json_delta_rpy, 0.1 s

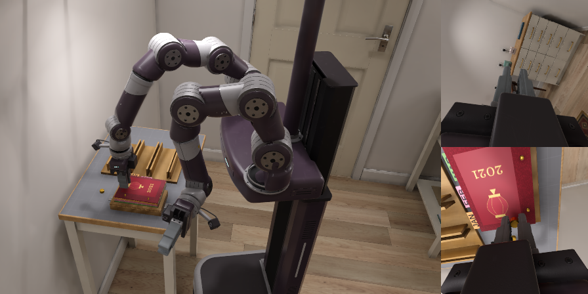R 475 -34 86, 0 0 -100, 29 96 0, 15. L 353 349 209, 48 88 -7, 8 -12 -99, 14. Base. Camera 355 991 1018, -15 -78 -61, -99 15 5

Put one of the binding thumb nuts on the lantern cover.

{"right": {"position": {"x": 0.2, "y": 6.7, "z": -0.3}, "rotation": {"roll": -0.1, "pitch": -0.1, "yaw": 1.2}, "grip": 0.00}}
